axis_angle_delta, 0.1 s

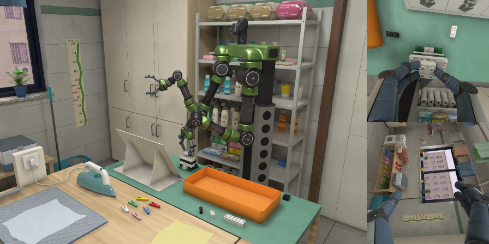R 608 -354 465, 97 -25 0, 0 0 100, 106, tips 0 -63 146, 12 61 147, -12 61 147. L 438 151 123, 0 1 -100, 57 -82 -1, 25, tips 0 20 144, 12 -22 147, -12 -22 146. Base. Camera 895 1832 840, -24 -93 -29, -97 25 0

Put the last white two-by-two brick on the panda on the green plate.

right position: 0.0 0.0 0.0; gripper: 10.6; thumb: 0.0 0.0 0.0; index: 0.0 0.0 0.0; middle: 0.0 0.0 0.0
left position: 0.3 0.0 0.0; rotation: 0.88 0.46 0.11 1.8; gripper: 1.0; thumb: 0.0 -2.8 -1.4; index: 0.0 2.8 -1.2; middle: 0.0 2.8 -1.2
base: 0.0 0.0 0.0
